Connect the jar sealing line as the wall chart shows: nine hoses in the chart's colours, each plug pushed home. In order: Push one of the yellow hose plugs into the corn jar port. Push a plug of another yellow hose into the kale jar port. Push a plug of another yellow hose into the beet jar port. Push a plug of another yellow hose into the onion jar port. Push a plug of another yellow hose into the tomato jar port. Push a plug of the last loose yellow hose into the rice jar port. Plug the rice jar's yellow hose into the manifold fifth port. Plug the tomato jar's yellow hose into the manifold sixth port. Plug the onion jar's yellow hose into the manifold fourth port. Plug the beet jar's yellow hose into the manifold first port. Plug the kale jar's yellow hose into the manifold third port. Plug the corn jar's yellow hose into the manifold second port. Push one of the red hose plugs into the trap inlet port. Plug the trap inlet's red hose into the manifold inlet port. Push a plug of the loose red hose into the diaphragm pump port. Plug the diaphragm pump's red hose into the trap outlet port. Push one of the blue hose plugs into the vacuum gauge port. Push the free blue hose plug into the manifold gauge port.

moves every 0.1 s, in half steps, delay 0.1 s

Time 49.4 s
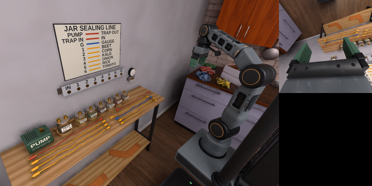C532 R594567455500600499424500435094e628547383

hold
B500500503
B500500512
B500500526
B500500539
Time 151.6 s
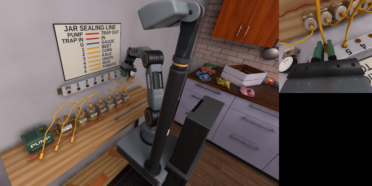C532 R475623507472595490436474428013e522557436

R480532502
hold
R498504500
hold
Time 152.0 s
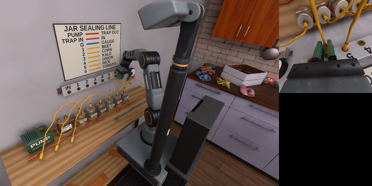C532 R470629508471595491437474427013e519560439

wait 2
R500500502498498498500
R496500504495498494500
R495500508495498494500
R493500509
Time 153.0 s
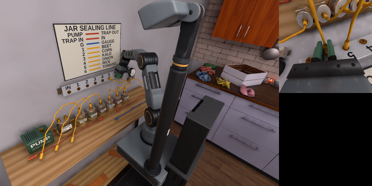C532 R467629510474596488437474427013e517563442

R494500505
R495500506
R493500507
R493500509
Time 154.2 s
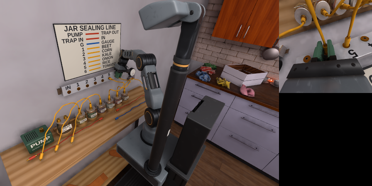C532 R465629512475596487437474427013e515565445

R496502504500500500500
R496502504502500502500
hold
hold
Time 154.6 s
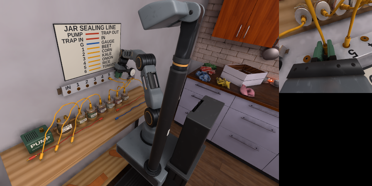C532 R465629512476596486437474427013e515565445

hold
hold
R498502502500500500500
hold
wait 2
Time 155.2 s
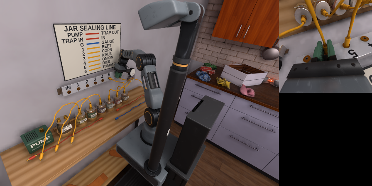C532 R465629512475596486438474427013e515565445

R500500500
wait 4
R500500500500500500516
hold
hold
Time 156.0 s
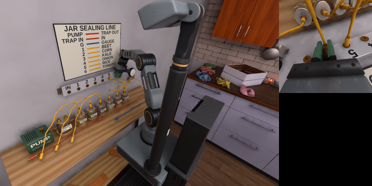C532 R465629512475596486437474427013e515565445

hold
hold
hold
R504490502502502502500
R516470505
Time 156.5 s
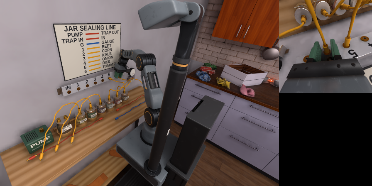C532 R465629512475596486437474427029e515565445

R537460515500506502500
R563470535498514502500
R572486548494522503500
R562498547490530503500
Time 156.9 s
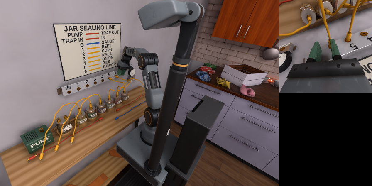C532 R473623516473596488434473430029e519564444

R552504540490536503500
R547506538490538503500
R547510538490536503500
R545512536488536503500
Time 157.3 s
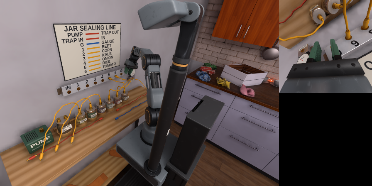C532 R485623525468594489419467451029e523567450

R547514532488538505500
R547514530490538505500
R549518530490536503500
R549520528488536503500
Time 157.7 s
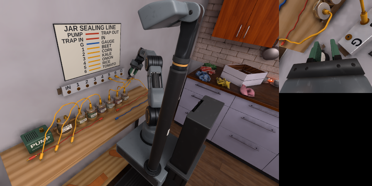C532 R495626533462592491411461478029e528570454

R548522524488536505500
R550522522490538505500
R550526518488538505500
R552528516488536505500
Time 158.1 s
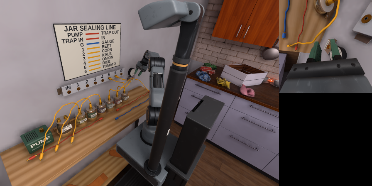C532 R506630538457590494410458506029e533572457

R552530516488536505500
R549530512488536505500
R549530510488536505500
R549532508489536507500
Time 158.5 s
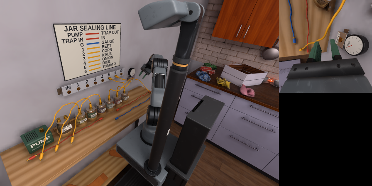C532 R517637541453588498417456534029e539574459

R549532508489536507500
R549532508488536505500
R549532508488536505500
R549532508489536507500
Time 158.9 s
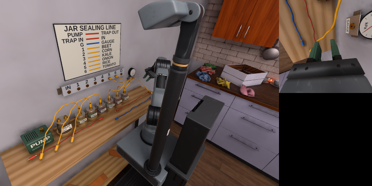C532 R527643543449586504432457559029e544576460

R551532510489536509500
R549532508489536509500
R551534508489536507500
R553536509487536507500
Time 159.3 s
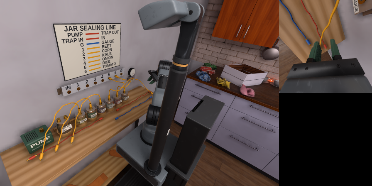C532 R538650545446584511453460579029e550579461

R555544511489532507500
R557552511493526507500
R547554510494518505500
R523548508
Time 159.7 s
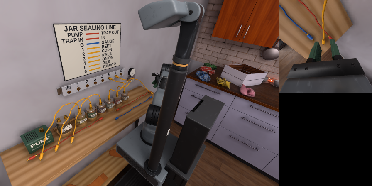C532 R550660547445582517475465590029e556585464

R503534506
R498516502
hold
hold
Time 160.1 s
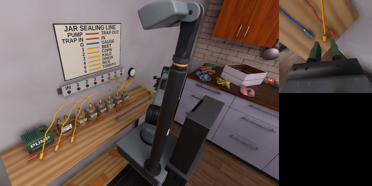C532 R553667548445582517479466592029e558590466

R492514503492504503500
R482530506484508505500
R479538508481510508500
R479538508479510510500
